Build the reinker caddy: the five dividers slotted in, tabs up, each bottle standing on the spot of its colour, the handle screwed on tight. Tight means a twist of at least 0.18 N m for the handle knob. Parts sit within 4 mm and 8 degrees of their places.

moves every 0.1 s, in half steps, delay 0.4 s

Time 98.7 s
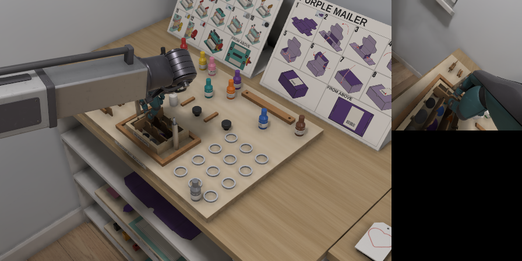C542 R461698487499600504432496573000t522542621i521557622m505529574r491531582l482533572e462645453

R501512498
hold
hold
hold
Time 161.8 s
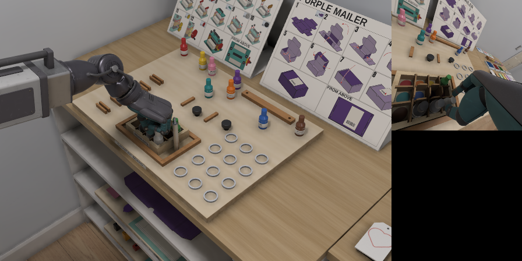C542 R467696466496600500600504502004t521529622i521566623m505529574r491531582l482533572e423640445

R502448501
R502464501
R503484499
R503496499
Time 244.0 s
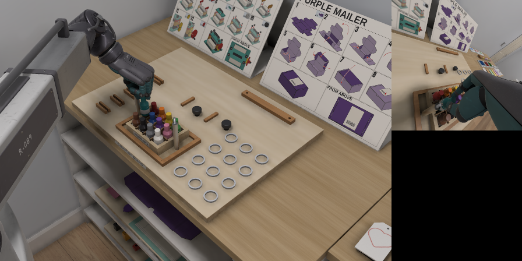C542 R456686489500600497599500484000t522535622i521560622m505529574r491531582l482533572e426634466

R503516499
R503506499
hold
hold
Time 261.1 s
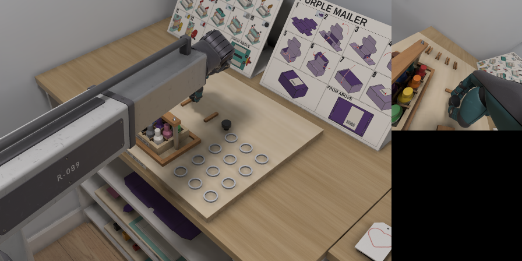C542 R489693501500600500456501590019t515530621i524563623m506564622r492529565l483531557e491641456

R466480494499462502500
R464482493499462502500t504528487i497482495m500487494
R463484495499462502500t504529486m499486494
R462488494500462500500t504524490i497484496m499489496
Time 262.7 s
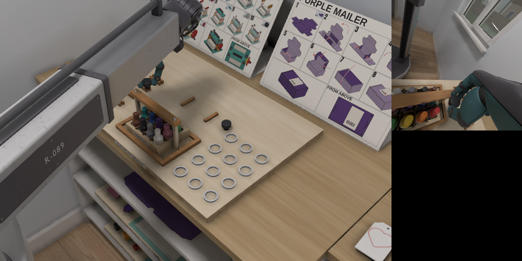C542 R457679497501600500400501498019t515529621i524564623m506564622r492529564l483531556e476628477

Rt503522492i498487497
R503500499t503521492i498488497m500492497
hold
Rt503522492i498487497
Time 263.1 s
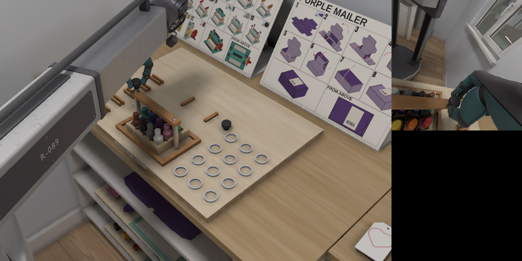C542 R451678496501600500402501480020t515529622i524563623m506564622r492529564l483531556e469627481

R501498496
R501500496497502501500
R501502498497506501500
R503506499500514500500t503521492i498488497m499493497
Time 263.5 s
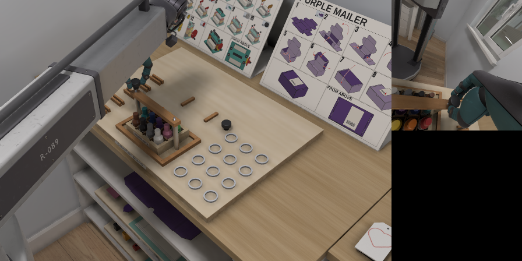C542 R451678496501600500402501479020t515529622i524563623m506564622r492529564l483531556e469627482

R503506499500524500500
R501506498502532501500
R501506498502536501500
R503504499500530500500
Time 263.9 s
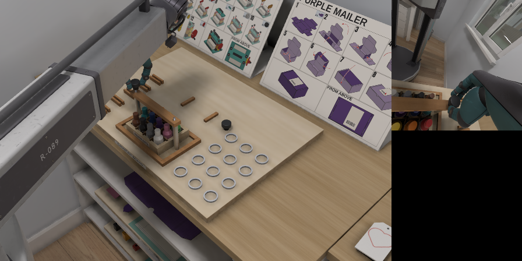C542 R451679496500600499402500482020t515529622i524563623m506564622r492529564l483531556e469628481

hold
R503500499500504500500
hold
hold
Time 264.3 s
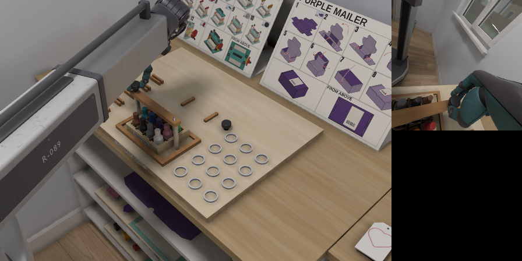C542 R450680496500600499400500505019t515529622i525563623m506564622r492529564l483531556e470629475

Rt504522492i497487497m500492497
hold
R503498497t505524490i497486496m500491496
Rt505527489i497484496m500489496
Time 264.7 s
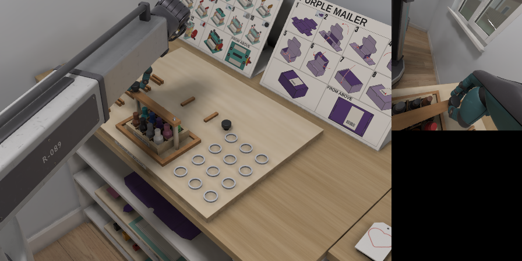C542 R450680496500600499400500509019t514529622i524563623m505564622r492529564l483531556e470629474

Rt506530487i497482495m500487495
Rt506531486i497481494
Rt506530486i497482494
R505498498501502498500t505527488i497484495m500489495
R503498497501516498500t505526489m500490495
R503498497500536500500m500489495
R503498499502566501500t505527488i497483495
R503498499501594498500
R503498499501610498500t505528487i497481494m500488495
R503498499503614499500
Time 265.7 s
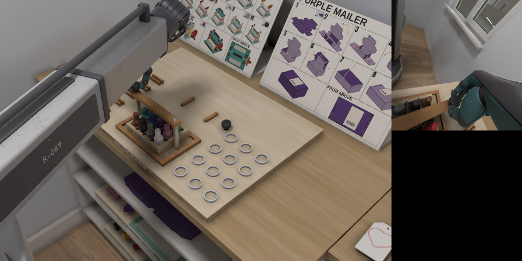C542 R451680496501600499401501516019t515530622i524564623m506564622r492529564l483531556e470629472

R503498497503614499500
R503498497501612498500
R503498497501616498500
R503498497503612499500
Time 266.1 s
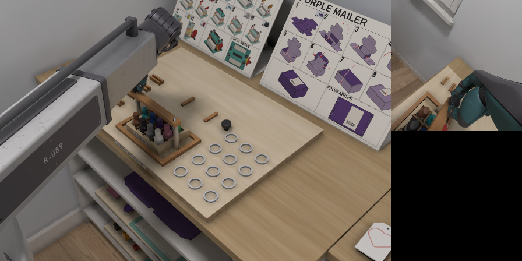C542 R451680496500600498433501575019t515530621i524564623m506564622r492529564l483531556e465629457

R501498498503612497500
R501498498501614496500
R503498499499612497500i496479494m500487495
R503498499499614497500
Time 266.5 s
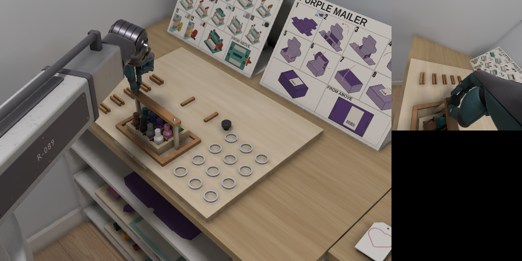C542 R451680496499600498509502600019t516531621i525564623m506565622r492529564l483531556e448628445

R503498499499612497500t503528487
R503498499501612498500t502527488i495482494m499489495
R503498499499612497500t502524490i496484495m499492497
R503498499498612499500t502522492i496485496m500493498
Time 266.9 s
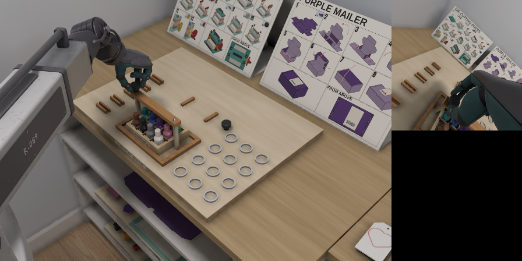C542 R451680496499600500578501562019t517530621i525564623m506564622r492529564l483531556e430629449

R503498499498612499500t502524491m500492497
R505498498498610499500t503525489i497483495m500491496
R503498497498594499500t503525490i498485496
R503498499499572502500t504523491i498486496m500493497
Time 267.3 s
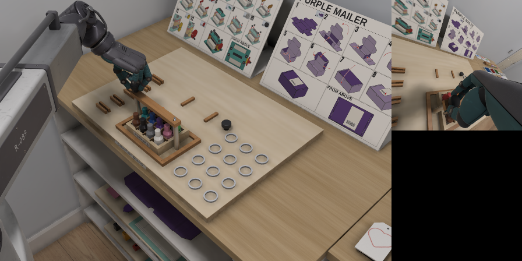C542 R451680496500600500599500486019t516530621i524564623m506564622r492529564l483531556e421629467

R503498499499542502500t504524491m500492497
hold
R503498497499502502500t504526489i497484495m500491496
Rt504528488i497483495m500489496
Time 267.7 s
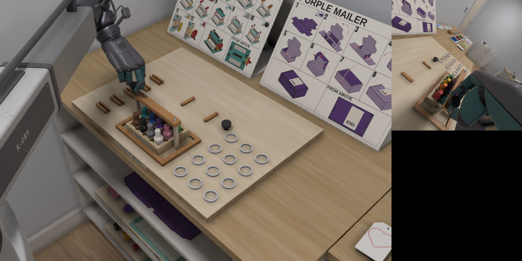C542 R451680496502600500564499424019t515529622i524563623m506564622r492529564l483531556e426629488

Rt503522492i498487497m500492497r500500499
R501498498504496501500t501508498i499496499m500497499
R501498498506490500500t500499500i500501500m500501500r499500500l499500500
R501498498504474500500r499500500l499500500
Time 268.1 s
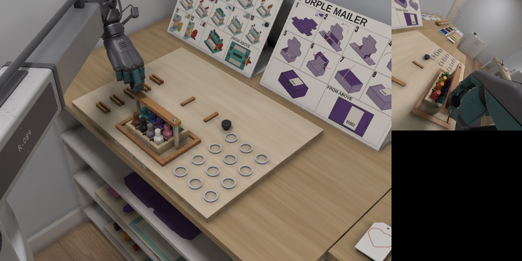C542 R451680496501600499554499416019t515529622i524563623m506564622r492529564l483531556e430629492

R503498499503456499500i500501500m500501500r500500499l501500500
R503500499501430498500t500500499i500501500m500501500r501500500l501500500
R503500499501408498500t500498500i500503500m500503500
R501500496501396498500t500495500i500509500m500507500r500500503l500500502
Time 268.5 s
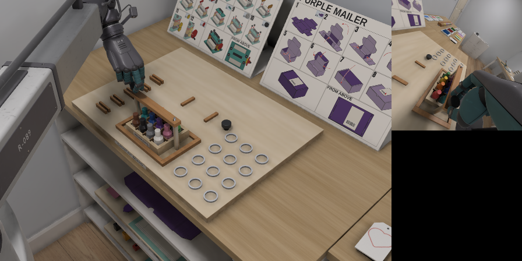C542 R451680496501600502559501419023t515527622i524564623m506565623r492529564l482531556e429629490

R501500496501394498500t500495500i500508500m500506500l500500509
R501500498501392498500t500497500m500503500r499501509l500500506
R503498499501392498500t499500500i499500499l500501509
R503498499501392498500t500501500r500501504l500501505
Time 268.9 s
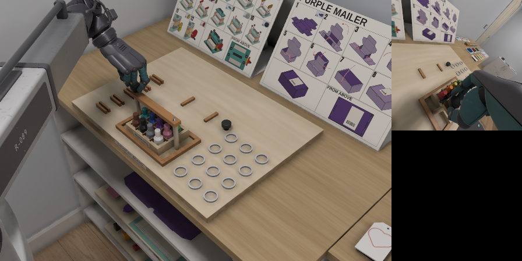C542 R451680496500600502592501461026t515525622i524567623m506567623r492529564l483531556e423629479

R503498499503394499500r500501503l500502504
R503500499503394499500r500501503l500501502
R503498497503394499500l500501502
R504498500503392499500r500501502l500501502
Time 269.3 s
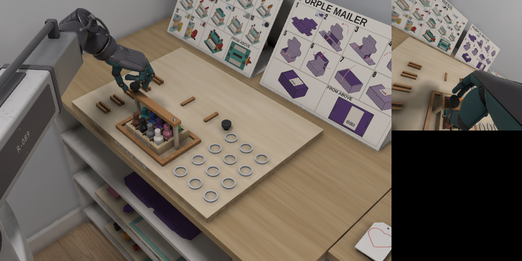C542 R451680496500600501593500537035t515522622i524572623m506572623r491530573l482531565e423629458

R504498500503394499500l500500503
R504498500502394501500
R504498501502392501500
R504496501502392501500
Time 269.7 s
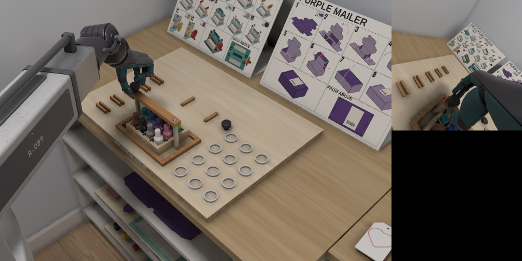C542 R450680495500600501541499591034t515523622i523572623m506572623r492531577l482532568e435629444

R504498501502394501500
R504498501499394502500
R504498501499392502500
R502498501500392500500
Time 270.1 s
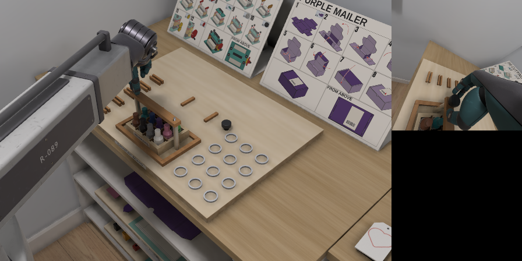C542 R450680495502600501466499594034t515523622i523572623m506572623r492531578l482532570e452629445

R503498499498392499500
R503498499496394499500
R502498501498396499500
R502500501498408499500
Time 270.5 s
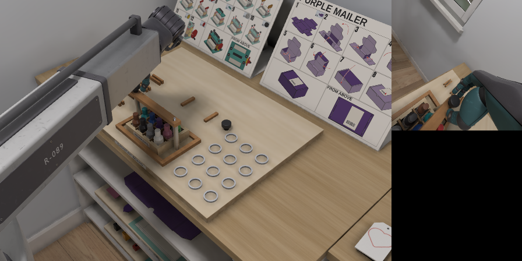C542 R451680496501600503410500544034t515523622i523572623m506572623r492531578l482532570e466629459

R502498501498428499500
R502498501497458501500
hold
R503500499498498499500
